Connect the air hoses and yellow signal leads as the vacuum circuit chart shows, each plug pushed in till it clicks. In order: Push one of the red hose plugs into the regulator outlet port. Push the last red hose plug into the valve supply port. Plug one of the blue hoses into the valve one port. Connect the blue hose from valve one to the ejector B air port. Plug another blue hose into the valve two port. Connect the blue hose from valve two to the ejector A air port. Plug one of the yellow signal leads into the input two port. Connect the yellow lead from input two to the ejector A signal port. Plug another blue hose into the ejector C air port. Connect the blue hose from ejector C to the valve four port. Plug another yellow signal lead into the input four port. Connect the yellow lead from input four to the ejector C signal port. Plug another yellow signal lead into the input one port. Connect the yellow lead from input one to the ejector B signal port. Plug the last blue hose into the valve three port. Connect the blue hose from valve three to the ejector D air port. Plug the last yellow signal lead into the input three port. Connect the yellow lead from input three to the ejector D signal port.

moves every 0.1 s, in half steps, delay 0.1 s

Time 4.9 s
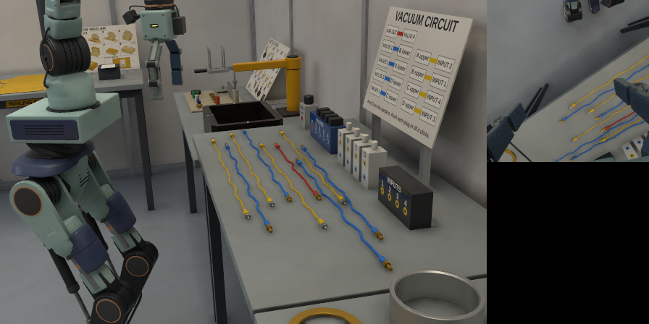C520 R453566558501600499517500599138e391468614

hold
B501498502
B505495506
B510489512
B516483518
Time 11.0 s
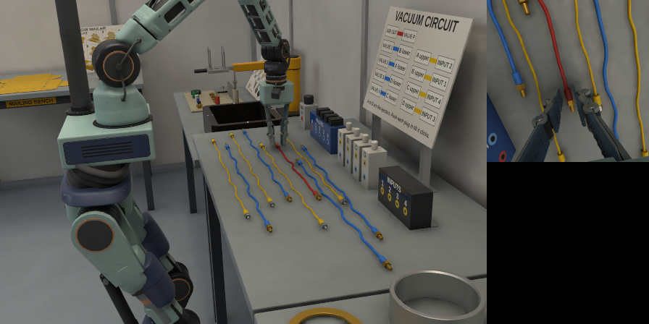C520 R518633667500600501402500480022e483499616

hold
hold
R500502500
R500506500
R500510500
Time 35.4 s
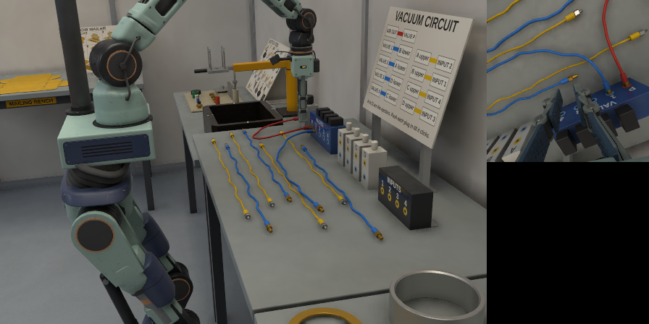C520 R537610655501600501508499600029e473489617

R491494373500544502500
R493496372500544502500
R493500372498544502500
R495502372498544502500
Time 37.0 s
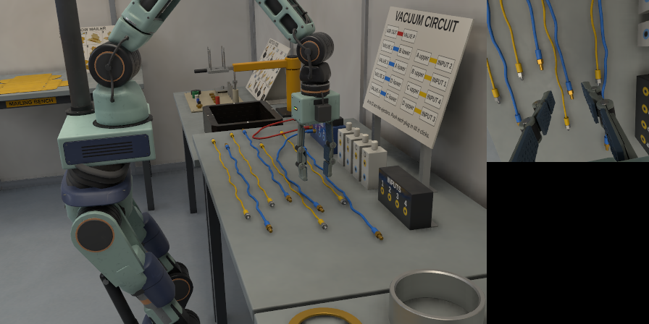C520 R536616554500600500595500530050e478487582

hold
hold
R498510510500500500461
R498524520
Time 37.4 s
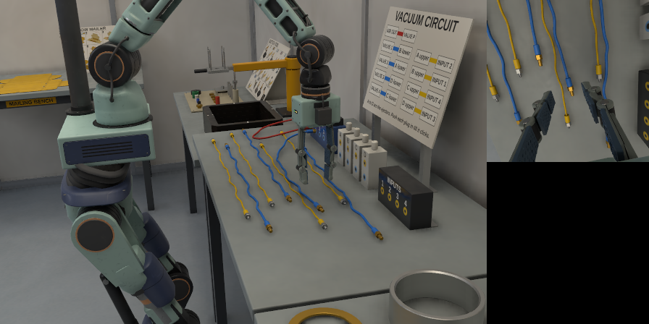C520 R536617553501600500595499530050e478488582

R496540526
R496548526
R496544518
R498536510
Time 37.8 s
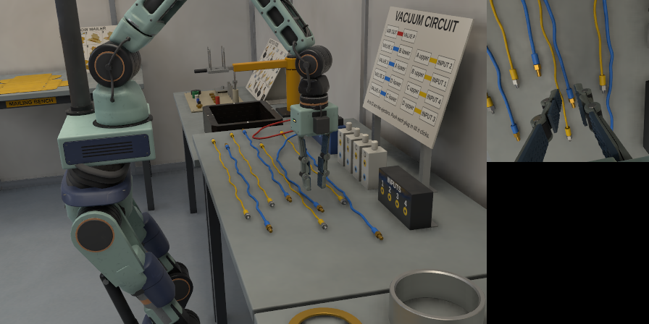C520 R535625558500600500595500530019e481490583

R499532504
R500532500
R500524498
R500514500500500498510
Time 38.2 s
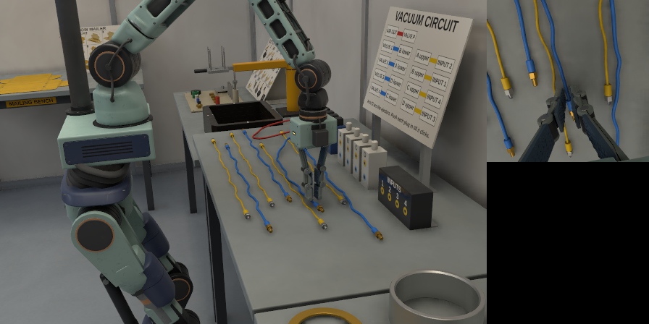C520 R535632559500600500595500530011e485494583

R498506500
R497502497500500500500
R500500490
R504500482
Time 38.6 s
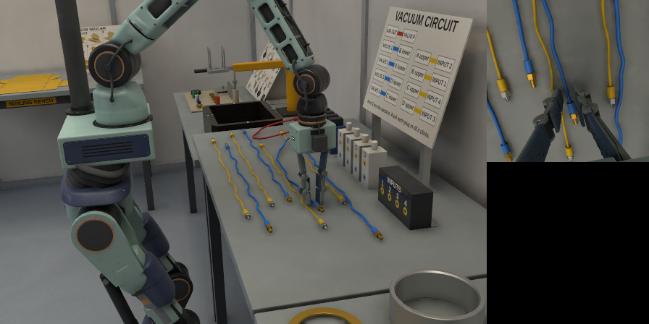C520 R535634559501600500595499530021e486495582

R507500477
R507500477
hold
R502502498
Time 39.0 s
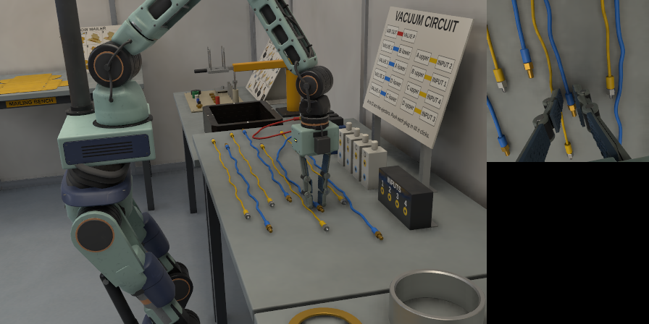C520 R536634554501600500595499530021e486496580

hold
hold
hold
hold
R500500500500500500479
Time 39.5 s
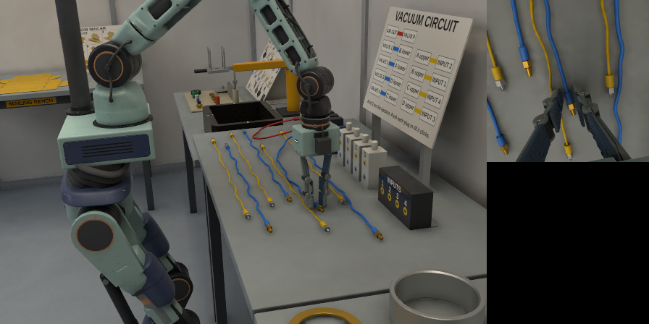C520 R536635554501600500595499530021e487497580

hold
hold
hold
hold
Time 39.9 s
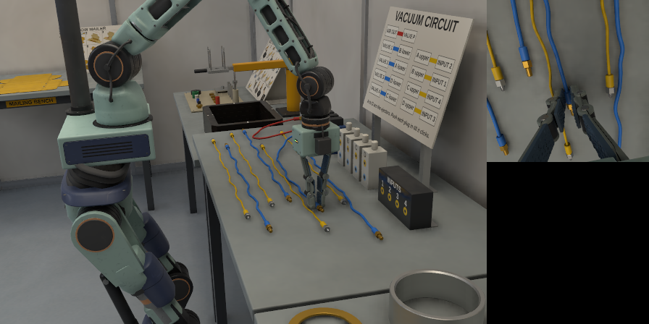C520 R536635554501600500595499530011e487497580

hold
R500482502500498500500
R500450502500496500500
R498416508500482500500
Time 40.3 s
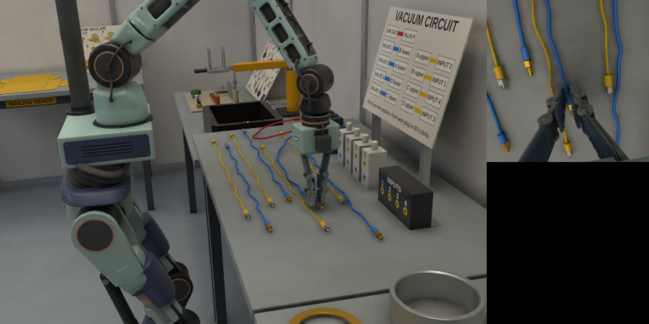C520 R536630554501600500595499531011e484493581

R497390514500460500500
R498380526500448502500
R500380539500444502500
R503390560500442502500
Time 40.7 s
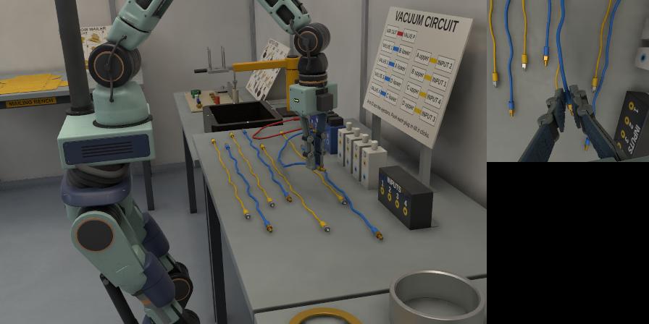C520 R536608559502600500582499558011e473483583

R507404581500442502500
R513436601500442502500
R520478615500442502500
R528520617502442502500
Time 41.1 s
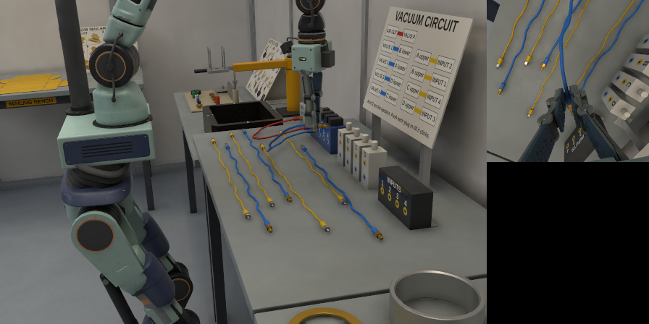C520 R538590581502600499544500590011e462475589

R530558607502442502500
R530584588502442500500
R528602576502442498500
R530610558500450498500
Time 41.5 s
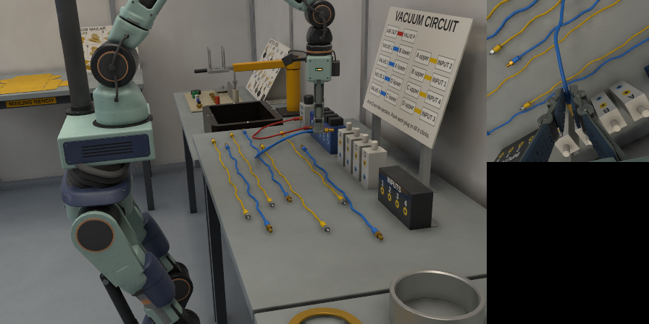C520 R544607601500600500502500600011e474484594

R531620546500458498500
R532604532502472498500
R530566515
R520532504
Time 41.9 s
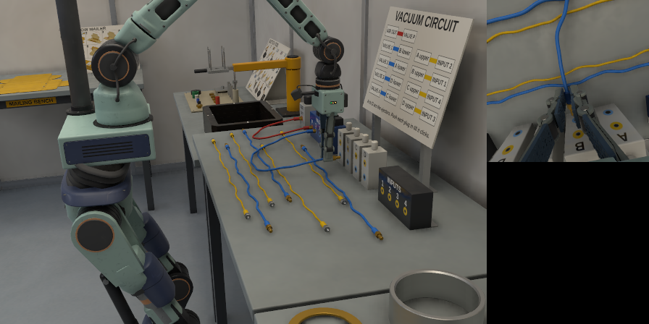C520 R550627609499600500480500598011e486496597

R510512500
hold
hold
hold
R506500501
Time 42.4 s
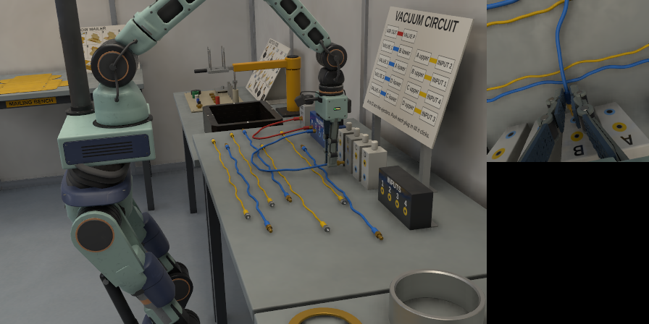C520 R552629609501600500481500598011e489499597

R514500503
R516502503
R518500502500500498500
R520498502501500496500
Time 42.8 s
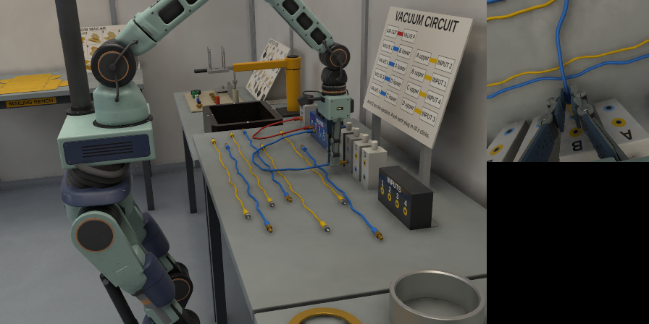C520 R555629610500600500481500598011e490501597

R528496504501500494500
R534496505500500490500
R534494505500500490500
R534494505
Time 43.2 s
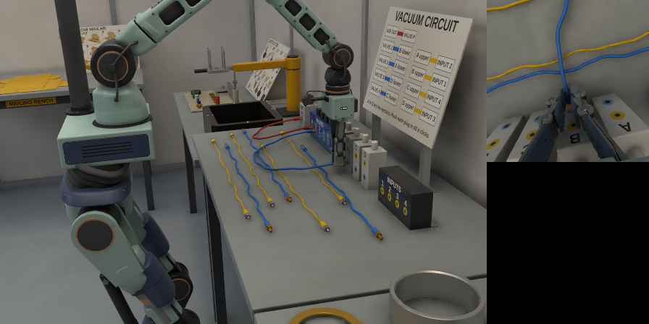C520 R557629610501600500481500598011e491503598

hold
R510496502501500496500
R498500500500500502500
R496500499499500504500
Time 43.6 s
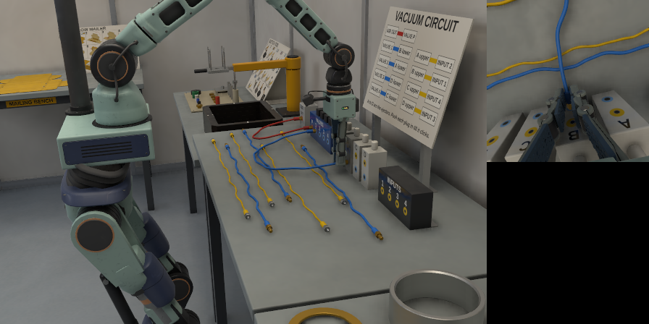C520 R558629610502600500481500598011e491503598

hold
R496502499
hold
R496502499500500502512
hold
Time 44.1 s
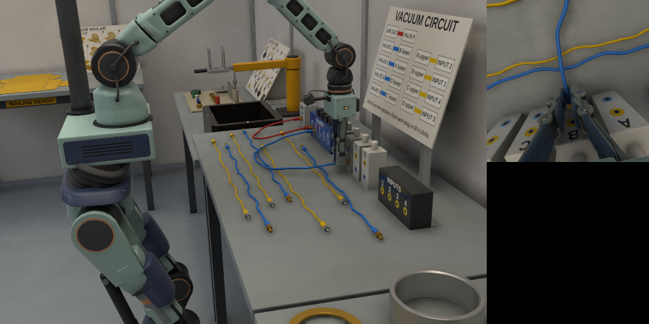C520 R558629610501600500481500598011e491503598

hold
hold
R500494500
R496468501500496500500
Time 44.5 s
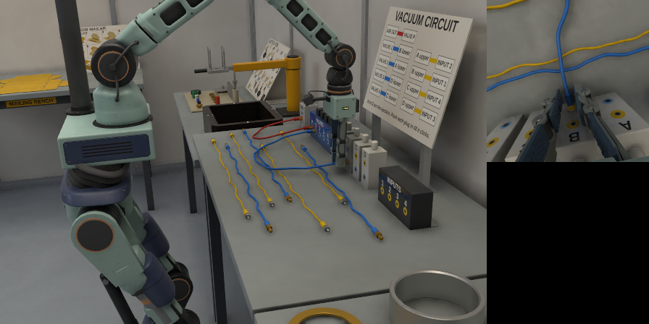C520 R557629610500600500481500598023e491503598

R489440504500488500500
R474424517500464500500
R460426534500440500500
R455442558500428500500
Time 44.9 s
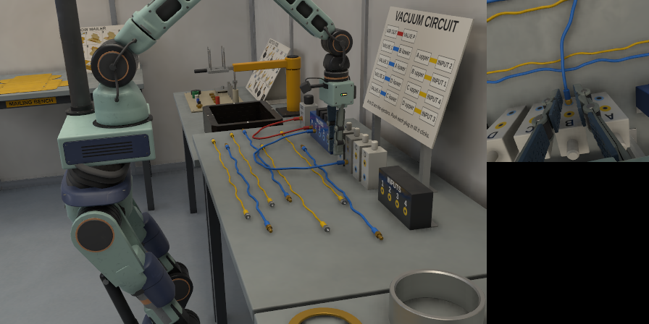C520 R553616613501600500462500593023e483492597

R457462576500426500527
R462482590500426502500
R467494593500426502500
R475504597500426502500
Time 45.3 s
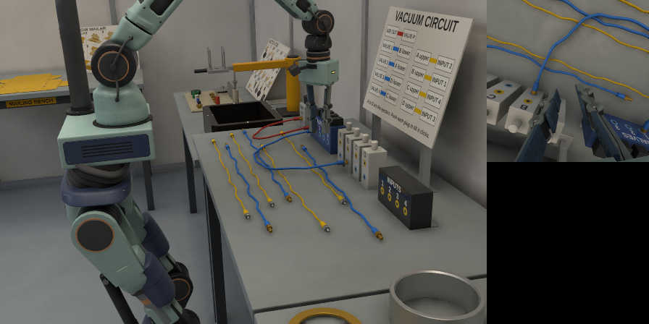C520 R544609630501600500419501558042e478488600

R479510598500426500500
R483520599502426500500
R486526593502430500500e527536524
R490532572500446500500
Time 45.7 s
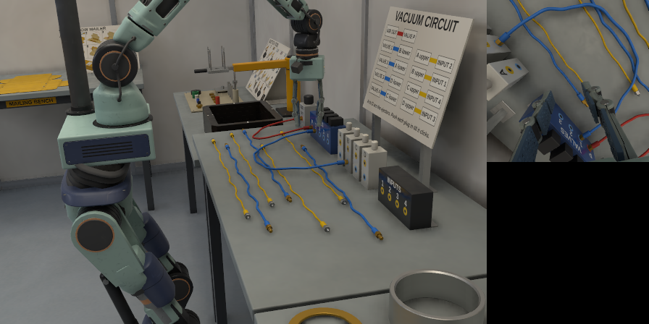C520 R540611648501600500401501512050e481492605

R494532544500468500500
R497520522502484500500
hold
hold
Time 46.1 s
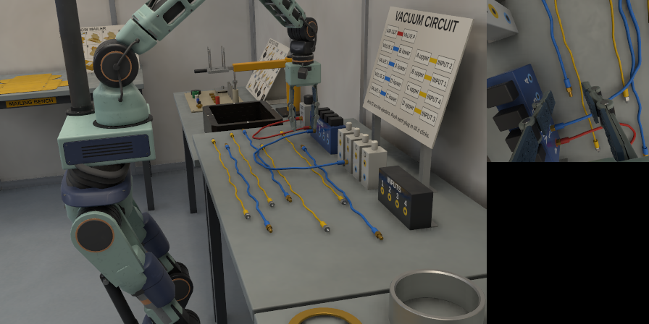C520 R538617660500600500401500483050e485498609

hold
R502512498500500500473
R503528497
R503542497
